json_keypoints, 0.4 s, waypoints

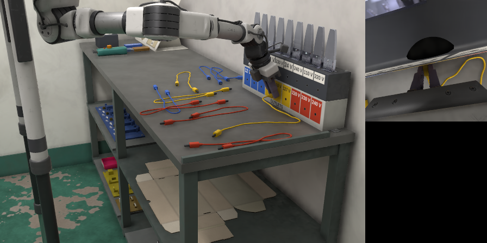R 883 -202 49, 44 -3 -90, -8 -100 0, 13. Base. Camera 21 -1338 489, 39 85 -36, 91 -42 -1
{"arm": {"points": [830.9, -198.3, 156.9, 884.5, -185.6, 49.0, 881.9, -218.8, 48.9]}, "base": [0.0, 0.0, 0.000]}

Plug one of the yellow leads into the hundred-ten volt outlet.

{"arm": {"points": [830.6, -198.2, 157.7, 885.1, -178.1, 50.0, 881.3, -226.3, 49.9]}, "base": [-0.4, 0.1, 0.000]}
